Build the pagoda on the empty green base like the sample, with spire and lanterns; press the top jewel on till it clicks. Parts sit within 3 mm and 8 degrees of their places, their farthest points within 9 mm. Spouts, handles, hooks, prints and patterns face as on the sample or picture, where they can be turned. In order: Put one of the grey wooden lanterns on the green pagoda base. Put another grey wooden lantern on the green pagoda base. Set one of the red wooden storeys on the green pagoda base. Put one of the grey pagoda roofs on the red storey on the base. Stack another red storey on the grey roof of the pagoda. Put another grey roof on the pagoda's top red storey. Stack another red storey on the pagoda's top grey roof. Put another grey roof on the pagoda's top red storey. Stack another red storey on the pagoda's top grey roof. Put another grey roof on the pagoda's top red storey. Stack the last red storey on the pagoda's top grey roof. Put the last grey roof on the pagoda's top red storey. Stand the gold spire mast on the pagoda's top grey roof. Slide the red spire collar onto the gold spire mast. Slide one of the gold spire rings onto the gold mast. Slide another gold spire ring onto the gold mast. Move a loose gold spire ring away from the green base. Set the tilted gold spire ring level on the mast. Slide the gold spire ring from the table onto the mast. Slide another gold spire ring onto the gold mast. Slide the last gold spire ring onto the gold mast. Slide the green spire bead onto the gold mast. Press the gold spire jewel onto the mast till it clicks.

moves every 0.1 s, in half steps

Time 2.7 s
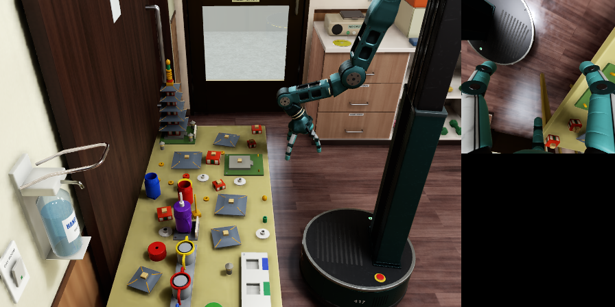C535 R568753622500600500401500515148t500416653i573542653m427542653e610668620

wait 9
R498500500
R492496502500504502500t500506500i495497500m505497500
R482492506498510502500t500512500i490494500m510494500
R466484510498518506500i490494500m510494500
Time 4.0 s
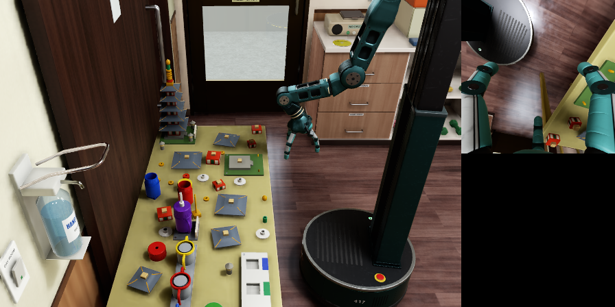C535 R566752623499600500402499519140t500422653i568539653m432539653e609668620

R452478515498524508500t500509500i491495500m509495500
R444472517498530510500t500506500i491495500m509495500
R440468519498532512500t500505500i491495500m509495500
R440462519498534512500t500505500i491495500m509495500
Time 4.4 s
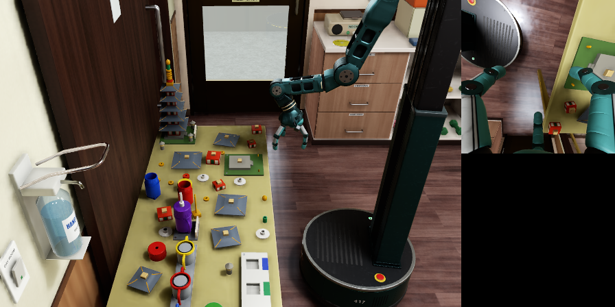C535 R554746626492600499408493539116t500432653i556533653m444533653e604667622

R440458519498534512500t500507500i491495500m509495500
R442454519500534512500t500508500i490495500m510495500
R442452521502534512500t500508500i490494500m510494500
R444448521502534512500t500508500i490494500m510494500
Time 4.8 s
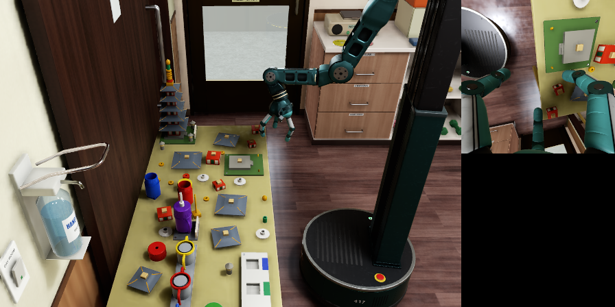C535 R543738630484599502420486558097t500439653i547527653m453527653e600665625

R444446519502534512500t500508500i490494496m510494496
R444442519502534512500t500508500i490494491m510494491
R446442519504534512500t500508500i490494487m510494487
R446438519504534510500t500511496i490494487m510494487
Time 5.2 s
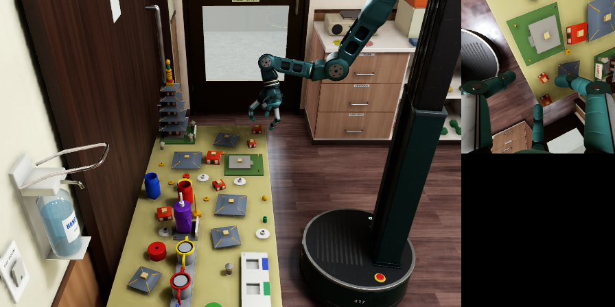C535 R529724635476597510442477578067t500450653i533519645m467519645e596663626

R446438517504532510500t500512491i491495491m509495491
R446436519506532510500t500512488i492495496m508495496
R448434519506534510500t500512487i498499499m502499499
R448432519506534508500t500511492i497498500m503498500
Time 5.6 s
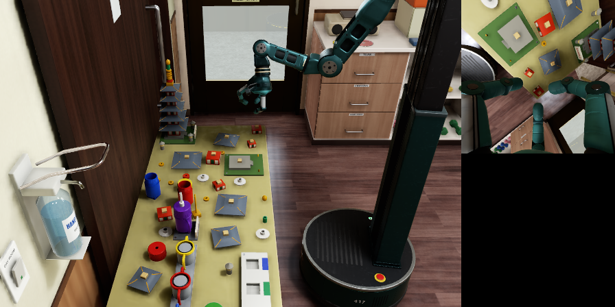C535 R517710639473594520465471589043t500465641i523513637m477513637e590660628

R450432517506534508500t500508496
R454436515506532506500t500506499
R460444515506528504500t500500501i492495495m508495495
R472460510504520504500t500494501i499500500m501500500
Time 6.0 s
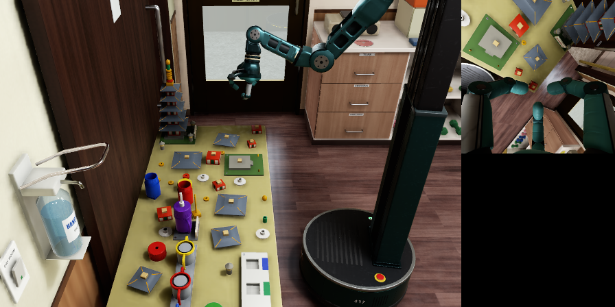C535 R507696643475592531488466593033t500474637i521512636m479512636e582655628

R482476506502514502500t500500499
R492488502t500503498
Rt500505499
Rt500503500
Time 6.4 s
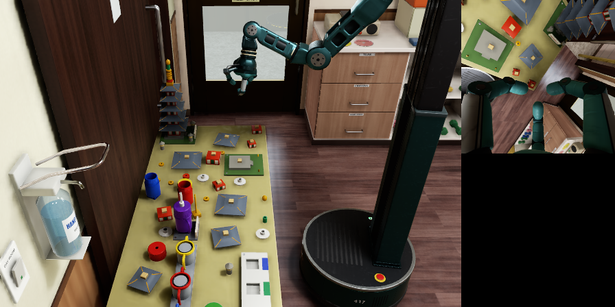C535 R505693644477592533495465594033t500474636i521512636m479512636e579653628

hold
B501500501
B507500504
B519500512
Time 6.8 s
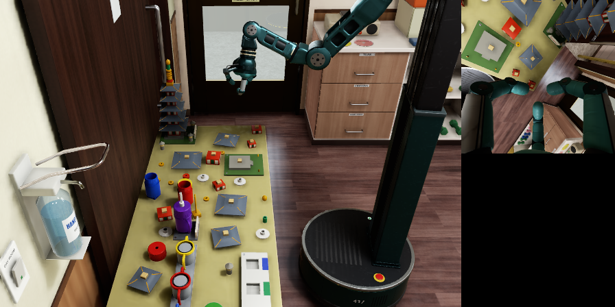C535 R504692643476591533494465593033t500475637i521512636m479512637e578653628

B532501521
B544501529
B553502534
B560502538
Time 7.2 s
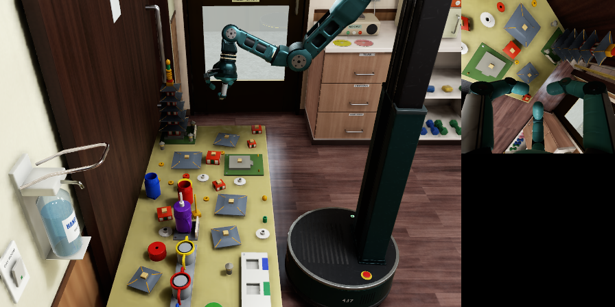C535 R485692634474591531487465593033t500475637i521512636m479512637e560653625

R496502498 B563502540
B562502538
B558502537
B553502534
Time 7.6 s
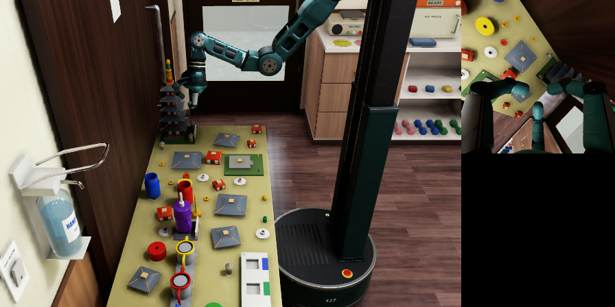C535 R454693614470592527474465590033t500475637i521512637m479512637e533653616

B543501528
B531501519
B518500511
R509492504 B508500501
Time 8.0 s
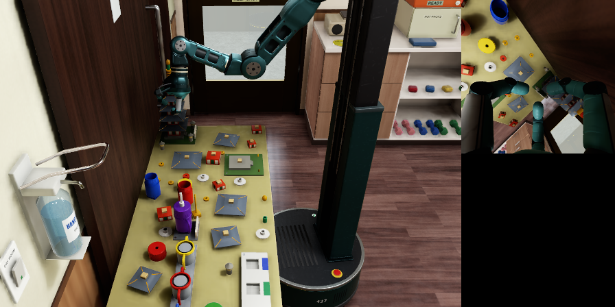C535 R441694605469592526470465589033t500475637i521512637m479512637e518653611

B509500485
R508496502499500502500 B518500466
R497504503 B529499450
B534499442
